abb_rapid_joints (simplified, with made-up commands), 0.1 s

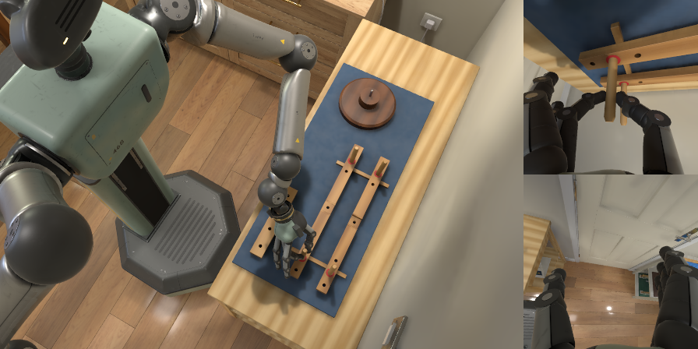R joints 137 1 105 138 77 -16 -159, 445 -492 454, 74 -11 -67, 17 -92 34, 126, tips 0 -75 145, 23 74 147, 0 74 147, -23 74 147. L joints 53 34 -90 101 -26 -51 9, 562 39 107, 58 -23 -78, 35 94 -2, 8, tips 0 14 144, 23 -78 145, 0 -12 146, -23 -78 145. Torso joints 885. Base. Camera 614 -245 1417, -19 30 -93, 86 51 -1
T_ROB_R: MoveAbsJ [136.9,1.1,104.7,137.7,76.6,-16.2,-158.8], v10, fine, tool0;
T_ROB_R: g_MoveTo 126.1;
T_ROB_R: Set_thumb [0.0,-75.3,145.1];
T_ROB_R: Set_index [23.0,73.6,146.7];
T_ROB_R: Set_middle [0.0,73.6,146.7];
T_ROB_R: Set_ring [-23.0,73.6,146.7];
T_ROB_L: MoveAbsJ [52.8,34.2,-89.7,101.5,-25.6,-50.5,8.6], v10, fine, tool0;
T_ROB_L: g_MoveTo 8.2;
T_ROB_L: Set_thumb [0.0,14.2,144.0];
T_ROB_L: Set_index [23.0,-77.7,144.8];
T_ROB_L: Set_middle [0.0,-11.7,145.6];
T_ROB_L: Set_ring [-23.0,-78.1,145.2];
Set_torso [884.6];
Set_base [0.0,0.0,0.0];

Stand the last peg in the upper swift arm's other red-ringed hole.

T_ROB_R: MoveAbsJ [136.9,1.0,104.7,137.7,76.6,-16.2,-158.7], v10, fine, tool0;
T_ROB_L: MoveAbsJ [52.7,34.1,-89.8,101.3,-25.5,-50.4,8.5], v20, fine, tool0;
T_ROB_L: g_MoveTo 0.0;
T_ROB_L: Set_thumb [0.0,8.7,143.0];
T_ROB_L: Set_index [23.0,-77.7,144.7];
T_ROB_L: Set_middle [0.0,-2.2,142.6];
T_ROB_L: Set_ring [-23.0,-77.9,145.3];
Set_base [0.2,-0.2,0.0];
